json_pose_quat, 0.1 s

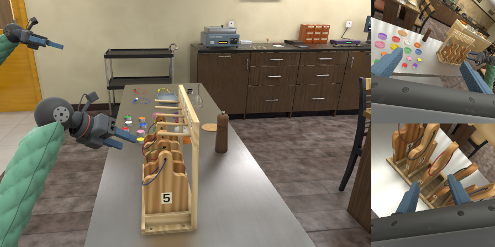R 562 -627 217, 79 -25 -56, 12 -84 53, 54. L 779 89 411, 35 -91 -20, -87 -40 29, 110. Camera 69 -1226 583, 73 57 -38, 61 -79 1
{"right": {"position": [0.562, -0.627, 0.217], "rotation": [0.227, 0.867, 0.173, 0.408], "gripper": 0.054}, "left": {"position": [0.779, 0.089, 0.411], "rotation": [0.432, 0.698, -0.337, 0.460], "gripper": 0.110}}

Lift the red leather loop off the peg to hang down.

{"right": {"position": [0.545, -0.611, 0.259], "rotation": [0.224, 0.869, 0.173, 0.406], "gripper": 0.083}, "left": {"position": [0.780, 0.089, 0.410]}}
